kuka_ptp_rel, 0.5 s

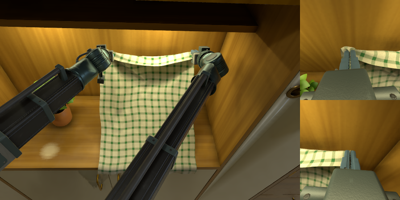R joints -12 219 226 48 -44 -58, 1019 166 1246, 59 66 -46, 75 -66 0, 2. L joints 11 89 94 -44 -48 56, 759 434 1230, 56 63 -53, 75 -66 0, 3. Torso joints 869. Camera 350 -182 1803, 48 42 -77, 69 -72 4

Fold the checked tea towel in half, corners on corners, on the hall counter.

R: PTP_REL {A1 -0.01, A2 0.2, A3 0.2, A4 -0.07, A5 -0.02, A6 0.06}
R: GRIP(0.0)
L: PTP_REL {A1 0.07, A2 0.1, A3 0.1, A4 0.30, A5 -0.10, A6 -0.25}
L: GRIP(0.2)
